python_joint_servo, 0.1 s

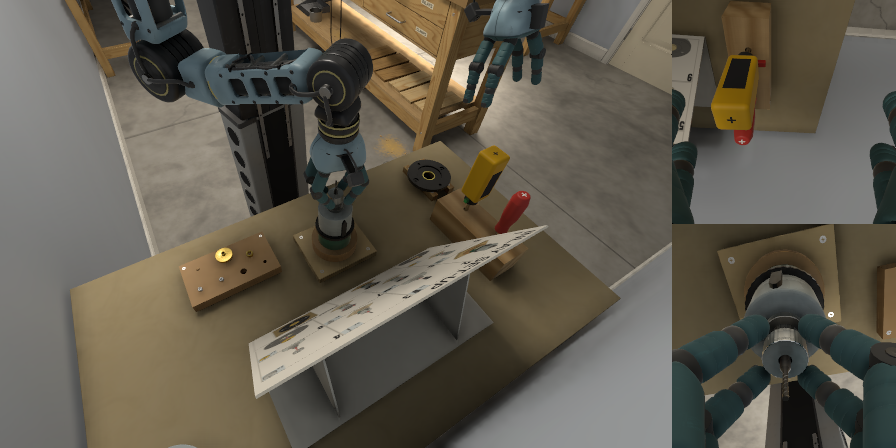R joints -7 4 -22 115 2 -107 136, 339 -131 997, 0 0 -100, -40 -92 0, 16, tips 18 -16 132, 19 16 131, -19 17 131, -19 -17 131. L joints 55 60 -74 128 53 -79 -31, 426 185 1122, 30 -5 -95, 15 99 0, 112, tips 19 66 131, 19 -66 131, -19 -66 131, -19 66 131. Torso joints 945. Base. Camera 631 -408 1442, -43 42 -80, 67 74 2
right.servo_j([-0.129, 0.078, -0.381, 2.009, 0.027, -1.862, 2.379])
right.gripper.move(0.016)
right.move_thumb(0.018, -0.016, 0.132)
right.move_index(0.019, 0.016, 0.131)
right.move_middle(-0.019, 0.017, 0.131)
right.move_ring(-0.019, -0.017, 0.131)
left.servo_j([0.966, 1.045, -1.288, 2.228, 0.922, -1.385, -0.549])
left.gripper.move(0.112)
left.move_thumb(0.019, 0.066, 0.131)
left.move_index(0.019, -0.066, 0.131)
left.move_middle(-0.019, -0.066, 0.131)
left.move_ring(-0.019, 0.066, 0.131)
torso.move(0.945)
base.move(0.000, 0.000, 0.000)

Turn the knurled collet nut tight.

right.servo_j([-0.126, 0.088, -0.388, 2.009, 0.036, -1.862, 2.354])
right.gripper.move(0.015)
right.move_thumb(0.019, -0.015, 0.131)
right.move_middle(-0.019, 0.015, 0.131)
right.move_ring(-0.019, -0.016, 0.131)
